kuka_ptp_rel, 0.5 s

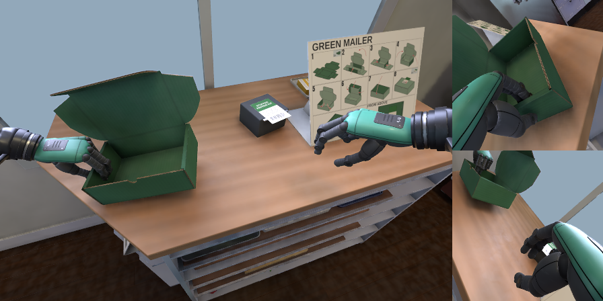R joints 63 95 -67 128 121 -32 -42, 411 -219 153, 20 27 -94, 54 77 34, 31, tips 15 24 125, 24 70 125, 6 70 125, -10 40 66, -21 39 60. L joints 15 58 -7 90 111 -80 -79, 439 319 44, 8 -28 -96, -19 94 -29, 3, tips 16 -39 124, 24 -57 124, 10 -58 125, -10 -44 56, -22 -41 51. Torso joints 290. Base. Head 0 42. Camera 117 -1 475, 69 0 -73, 0 -100 0

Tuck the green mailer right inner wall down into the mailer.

R: PTP_REL {A1 0.00, A2 0.04, A3 -0.04, A4 -0.03, A5 0.14, A6 0.00, A7 -0.16}
R: GRIP(31.2)
L: PTP_REL {A1 4.78, A2 -1.61, A3 -3.08, A4 -2.00, A5 -0.75, A6 -4.04, A7 -1.78}
L: GRIP(6.2)
L: SET_thumb({thumb_x -8.7, thumb_y 38.1, thumb_z 22.0})
L: SET_index({index_x 2.7, index_y -14.4, index_z 5.8})
L: SET_middle({middle_x 4.1, middle_y -18.7, middle_z 9.2})
